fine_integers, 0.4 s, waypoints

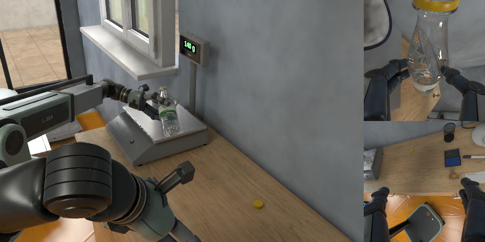R 545 38 386, 24 61 -76, 72 -63 -28, 126, tips 0 -75 146, 12 74 147, -12 74 147. L 297 734 193, 97 -6 -22, 18 -37 91, 53, tips 0 39 145, 12 -31 146, -12 -31 146. Camera 651 -339 788, -23 84 -49, 96 27 1
54479,3759,38642,-23662,-9413,-6522,12610,0,-7487,14559,1151,7361,14675,-1151,7361,14675,29714,73437,19303,16812,10867,12934,5270,0,3853,14497,1152,-3110,14631,-1151,-3143,14632

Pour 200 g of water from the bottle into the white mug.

54474,3738,38645,-23649,-9408,-6524,12610,0,-7487,14559,1152,7360,14675,-1152,7361,14675,29894,72850,20134,14440,11168,12119,3780,0,846,13718,1151,-687,13946,-1152,-711,13947
